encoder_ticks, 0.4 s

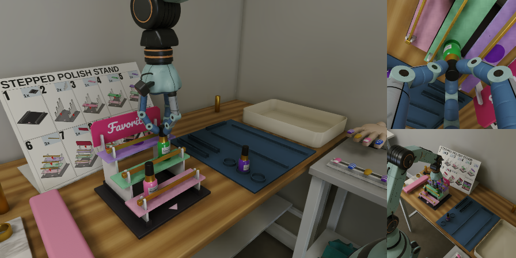R joints -20 19 103 -5 50 10, 432 158 168, -1 -1 -100, 98 22 -1, 12, tips 0 -13 146, 13 8 146, -12 7 145. Torso joints 222. Base. Camera -47 385 393, 77 -50 -40, -54 -84 1
1822,2263,3217,1994,2615,2165,12,0,-13,146,13,8,146,-12,7,145,222,0,0,2048

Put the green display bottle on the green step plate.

1823,2272,3223,1993,2600,2165,0,0,3,137,-7,-5,132,7,-3,133,222,0,0,2048
